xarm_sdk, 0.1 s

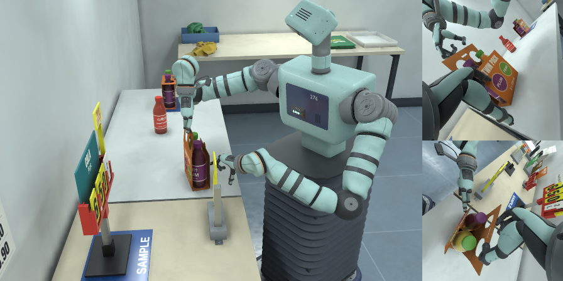R 459 -222 217, -18 -22 -96, 63 72 -29, 30, tips 13 10 91, 13 68 91, 5 36 62. L 423 -96 76, 9 -46 -88, -17 87 -47, 60, tips 13 10 103, 13 -88 104, 5 -36 62. Base. Camera 1177 826 823, -54 -70 -46, -79 62 -2
right.set_servo_cartesian([459.0, -221.9, 217.4, -163.3, 0.7, 138.7])
right.set_gripper_position(313)
right.move_thumb(13.0, 10.1, 91.0)
right.move_index(12.8, 68.5, 91.4)
right.move_middle(5.1, 36.3, 62.3)
left.set_servo_cartesian([422.8, -96.3, 76.1, -152.1, -0.2, -168.8])
left.set_gripper_position(630)
left.move_thumb(12.9, 10.1, 103.3)
left.move_index(13.0, -88.2, 104.1)
left.move_middle(5.3, -36.4, 62.1)
base.move(0.0, 0.0, 0.0)

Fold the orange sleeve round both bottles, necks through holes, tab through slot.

right.set_servo_cartesian([433.0, -210.6, 209.6, -165.2, 0.1, 141.7])
right.set_gripper_position(312)
right.move_thumb(13.0, 10.0, 91.0)
right.move_index(12.7, 68.2, 91.2)
right.move_middle(5.1, 36.4, 61.9)
left.set_servo_cartesian([423.2, -96.3, 76.0, -152.1, -0.2, -168.7])
left.set_gripper_position(633)
left.move_thumb(13.7, 9.4, 103.4)
left.move_index(12.0, -92.2, 102.1)
left.move_middle(5.4, -36.6, 61.5)
base.move(0.1, 0.1, 0.0)
